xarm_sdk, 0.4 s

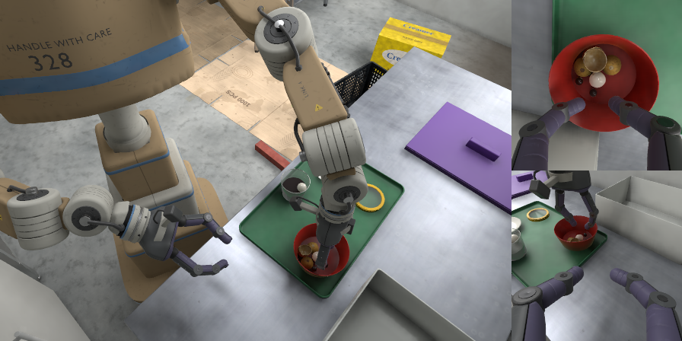R 505 117 136, 41 75 -51, 87 -48 0, 29, tips 0 -23 146, 0 23 147. L 564 321 58, 14 0 -99, -63 77 -9, 26, tips 0 22 146, 0 -21 146. Base. Camera 746 75 734, -52 23 -82, 40 92 1
right.set_servo_cartesian([505.5, 116.7, 135.5, -179.6, -59.2, 60.7])
right.set_gripper_position(199)
right.move_thumb(0.0, -23.2, 146.1)
right.move_index(0.0, 22.9, 146.7)
left.set_servo_cartesian([563.9, 321.1, 58.0, -174.9, 6.5, -140.2])
left.set_gripper_position(175)
left.move_thumb(0.0, 21.6, 145.6)
left.move_index(0.0, -21.0, 146.4)
base.move(0.0, 0.0, 0.0)

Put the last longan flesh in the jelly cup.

right.set_servo_cartesian([505.3, 116.7, 135.6, -179.6, -59.2, 60.8])
right.set_gripper_position(200)
right.move_thumb(0.0, -23.1, 146.1)
right.move_index(0.0, 22.7, 146.7)
left.set_servo_cartesian([565.5, 322.6, 37.6, -174.9, 6.4, -140.7])
left.move_thumb(0.0, 21.7, 145.6)
left.move_index(0.0, -21.3, 146.5)
base.move(0.1, -0.1, 0.0)
